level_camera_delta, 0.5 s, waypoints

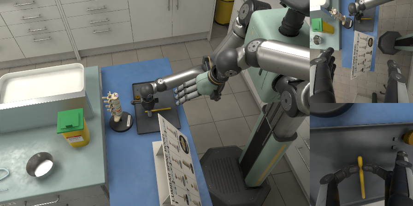R -87 1262 915, -1 99 16, -14 -16 98, 4, tips 0 -13 129, 23 89 140, 0 9 131, -23 88 140. L 121 733 585, -28 93 23, 96 25 13, 126, tips 0 76 145, 23 -74 147, 0 -74 147, -23 -74 147. Base. Camera 1274, -3 79 61, 100 4 0

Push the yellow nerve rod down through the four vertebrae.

R516502502500500500496t500504497i500502499m500494497r500497502 L500500500499500500500 B500500500
